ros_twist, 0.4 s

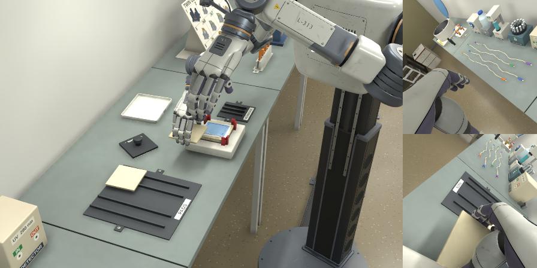R 325 -355 110, 4 1 -100, 94 34 4, 96, tips 16 -12 123, 21 100 125, 4 100 125, -12 100 122, -28 94 108. L 625 -15 517, 0 0 -100, -100 0 0, 96, tips 15 12 123, 21 -106 124, 4 -106 125, -13 -107 122, -28 -104 102. Base. Camera 1282 550 1051, -60 -54 -58, -66 75 -2

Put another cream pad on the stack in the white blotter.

right_twist: {linear: {x: -0.225, y: 0.013, z: -0.012}, angular: {x: 0.01, y: 0.01, z: 0.03}}
right_gripper: {position: 0.081}
right_thumb: {thumb_x: 0.000, thumb_y: 0.000, thumb_z: 0.000}
right_index: {index_x: 0.000, index_y: 0.000, index_z: 0.000}
right_middle: {middle_x: 0.000, middle_y: 0.000, middle_z: 0.000}
right_ring: {ring_x: 0.000, ring_y: 0.000, ring_z: 0.000}
right_little: {little_x: 0.000, little_y: 0.000, little_z: 0.000}
left_twist: {linear: {x: 0.000, y: 0.000, z: 0.000}, angular: {x: 0.00, y: 0.00, z: 0.00}}
left_gripper: {position: 0.096}
left_thumb: {thumb_x: 0.000, thumb_y: 0.000, thumb_z: 0.000}
left_index: {index_x: 0.000, index_y: 0.000, index_z: 0.000}
left_middle: {middle_x: 0.000, middle_y: 0.000, middle_z: 0.000}
left_ring: {ring_x: 0.000, ring_y: 0.000, ring_z: 0.000}
left_little: {little_x: 0.000, little_y: 0.000, little_z: 0.000}
cmd_vel: {linear: {x: 0.000, y: 0.000}, angular: {z: 0.000}}
